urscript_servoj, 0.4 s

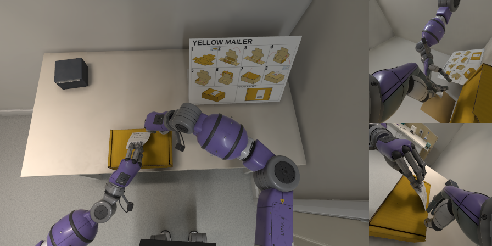R joints 111 22 -79 84 88 -60 -17, 564 52 943, 6 -2 -100, 27 96 0, 16, tips 15 31 124, 21 62 125, 4 62 126, -12 63 121. L joints 37 59 -39 134 128 28 -111, 496 122 963, 89 -16 -43, -27 58 -77, 0, tips 16 -43 124, 24 -49 125, 6 -48 125, -12 -45 120. Torso joints 388. Base. Camera 328 -25 1721, 32 -3 -95, -5 -100 1
servoj([1.9388, 0.3871, -1.3869, 1.4617, 1.5302, -1.0420, -0.2930]) # right
rq_move(213) # right
set_thumb([0.015, 0.031, 0.124]) # right
set_index([0.021, 0.062, 0.125]) # right
set_middle([0.004, 0.062, 0.126]) # right
set_ring([-0.012, 0.063, 0.121]) # right
servoj([0.6485, 1.0315, -0.6727, 2.3379, 2.2405, 0.4808, -1.9347]) # left
rq_move(255) # left
set_thumb([0.016, -0.043, 0.124]) # left
set_index([0.024, -0.049, 0.125]) # left
set_middle([0.006, -0.048, 0.125]) # left
set_ring([-0.012, -0.045, 0.120]) # left
set_torso([0.388])
set_base([0.000, 0.000, 0.0000])

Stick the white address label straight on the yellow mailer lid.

rq_move(212) # right
set_index([0.021, 0.062, 0.126]) # right
set_middle([0.004, 0.062, 0.125]) # right
servoj([0.4369, 0.9090, -0.5375, 2.2728, 1.7675, 0.3830, -1.6661]) # left
set_thumb([0.023, -0.063, 0.116]) # left
set_index([0.019, -0.035, 0.118]) # left
set_middle([0.005, -0.040, 0.120]) # left
